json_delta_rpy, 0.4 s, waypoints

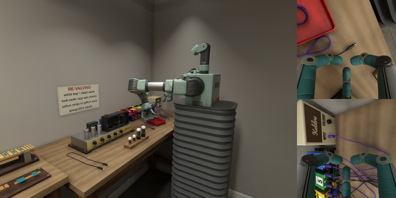R 515 -392 161, 46 -33 -82, -66 49 -57, 20, tips 0 -18 133, 16 9 132, -15 9 133. L 430 65 73, -34 3 -94, -94 8 34, 19, tips 0 18 133, 16 -9 133, -15 -8 132. Base. Camera -263 1154 482, 54 -83 -17, -84 -55 1

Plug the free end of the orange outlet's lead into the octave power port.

{"right": {"position": {"x": 0.2, "y": -0.1, "z": -0.1}, "rotation": {"roll": 0.1, "pitch": 0.0, "yaw": 0.0}, "thumb": {"thumb_x": 0.0, "thumb_y": 0.2, "thumb_z": 0.3}, "index": {"index_x": -0.6, "index_y": 0.0, "index_z": 0.0}, "middle": {"middle_x": 0.4, "middle_y": -0.3, "middle_z": -0.7}}, "left": {"position": {"x": -32.7, "y": 5.0, "z": -62.3}, "rotation": {"roll": 0.0, "pitch": 0.1, "yaw": -1.0}, "thumb": {"thumb_x": 0.0, "thumb_y": 0.0, "thumb_z": 0.1}, "index": {"index_x": 0.3, "index_y": -0.1, "index_z": 0.2}, "middle": {"middle_x": -0.2, "middle_y": -0.2, "middle_z": 0.2}}}
